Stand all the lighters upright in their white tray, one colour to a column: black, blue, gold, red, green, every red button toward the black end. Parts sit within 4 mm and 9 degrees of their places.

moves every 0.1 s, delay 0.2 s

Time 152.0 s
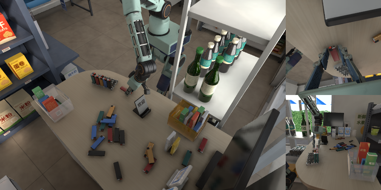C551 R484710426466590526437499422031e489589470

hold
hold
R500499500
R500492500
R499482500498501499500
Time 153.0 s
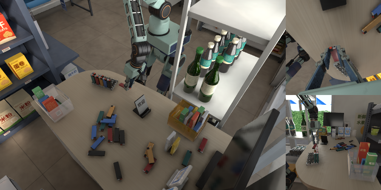C551 R481697429478597496431481430022e487569495

R491494508469512482500
R490497508469514480500
R490500507469516479500
R490500507468518478500
R490499508468519478500
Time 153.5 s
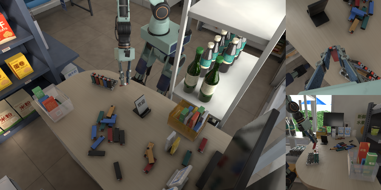C551 R477695434502583444410476463022e480565523

R490500508469517479500e443555545
R491503507473514482500e447565544
R495506504483508489500e466550528
R499509501e485525508
R501510499
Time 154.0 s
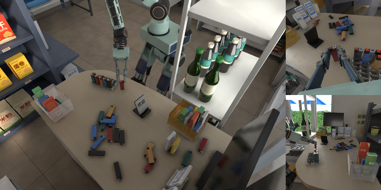C551 R472696438503543410400499496022e455592544

R500508500501500500517
R500504500
R500502500
hold
hold
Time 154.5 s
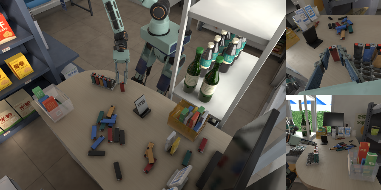C551 R473699437503543410400499496040e453596544

hold
R500498499507500500500
R500495498515500501500
R501492496522500501500
R501491496527500501500
R500490496528500501500
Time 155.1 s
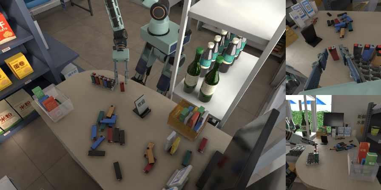C551 R473698437503556417400499496040e463580536

R500491496525500501500
R500494497518500501500
R500497498511500501474
R500499499505500500500
hold
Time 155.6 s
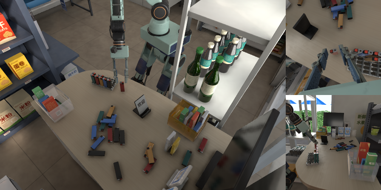C551 R472693435501585448400499496040e477567527

R500500501500500500500
hold
hold
hold
R500500500500500500490
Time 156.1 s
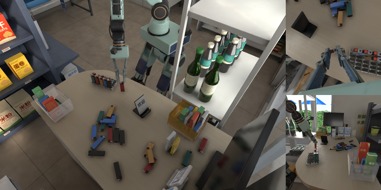C551 R472693435501587450400499497021e477567527

hold
hold
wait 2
R500492500
R499480500500501500500
R496462503499504500500
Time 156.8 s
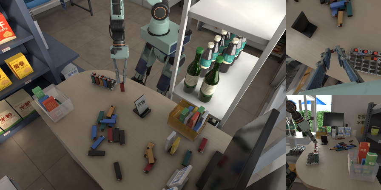C551 R473693435501587451400499497020e478567528

R492448507497506501500
R483448516496509501500
R472458523495511501500
R461476530494512501500
R455492535493513501500
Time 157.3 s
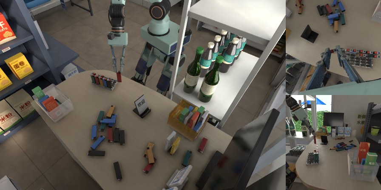C551 R467670440493585448400497509020e490561549

R455508536493513501500
R459521533493513501500
R471535522494512501500
R483543510495509501500
R489538497498506501500
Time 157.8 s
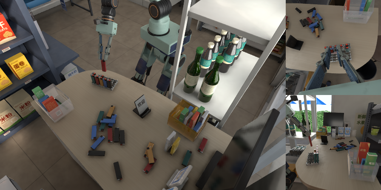C551 R445673458479577440405499532020e489565561

R490528489500504501500
R493516488
R497508492
R498502497
R499500499
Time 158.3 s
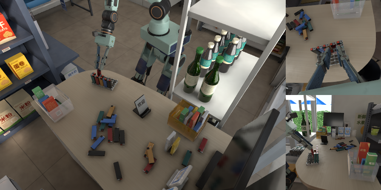C551 R440688455474574439408499539020e481566545

hold
hold
R500501499
R500503499
R500504500
R501504501
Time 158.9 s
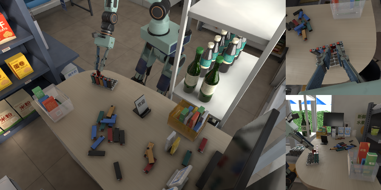C551 R439689454473575439408499539020e480566543

R501503501501500500500
R500503498504500499500
R498503496506500498500
R498502495506500497500
R498502496506500498500
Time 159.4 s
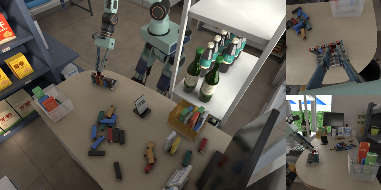C551 R439690454474577442408499539020e480566540

R498502496506500498500
R498502495506500498500
R498502497505500498500
hold
R500500500
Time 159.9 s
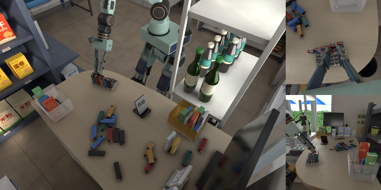C551 R438692451478584450408499539020e480565534

hold
hold
R500500500500500500510
R500500500500500500508
hold
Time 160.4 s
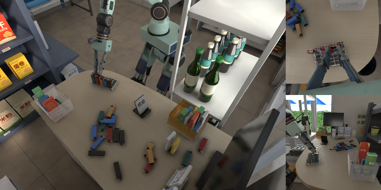C551 R438692451478585451408499539020e480565533

hold
R500496500
R500488500
R501486488503499499500
R504492466509497498503
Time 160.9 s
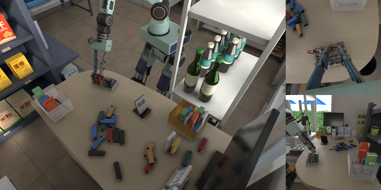C551 R438690451478585451408499539029e482564535

R507502447513495497500e492508449
R509509437516494497500e482520442
R509512436517493497500e480530435
R509513433516493496500e483538431
R509514435515494496500e487545432
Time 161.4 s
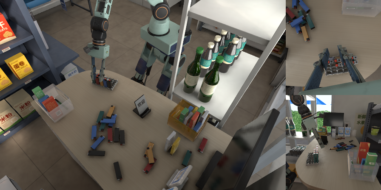C551 R441689427486594469405496531032e475572509

R509515441514494497500e492552435
R507517448512494497500e500555440
R506520455510495497500e506557446
R505521464507496498500
R501517482503498499500
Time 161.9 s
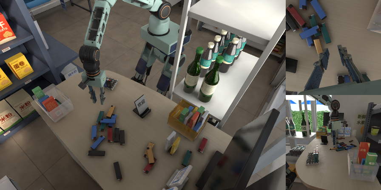C551 R445697395497600495402498518032e472602473

R499510495
hold
hold
hold
hold
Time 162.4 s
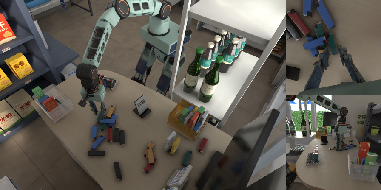C551 R446704388499600500401499516032e474610467

hold
R500508499500499500497
R500514499500498500500
R500514500
R500510500
